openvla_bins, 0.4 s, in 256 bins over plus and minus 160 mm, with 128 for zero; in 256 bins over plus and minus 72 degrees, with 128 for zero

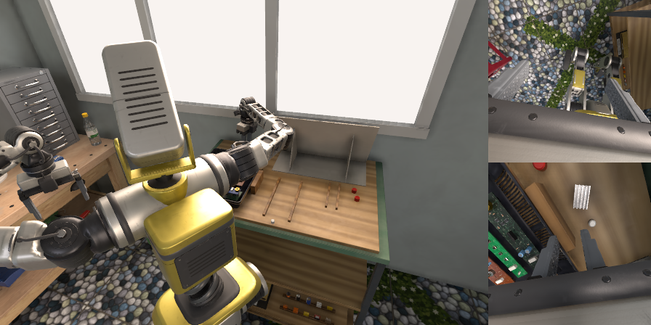R 12 -100 1337, -3 80 60, 61 -46 64, 32. L -513 119 750, 5 83 56, 79 -37 48, 110. Base. Camera 768, -5 -83 -56

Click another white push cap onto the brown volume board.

148 137 155 123 129 122 73 128 128 128 128 128 128 255 128 128 128
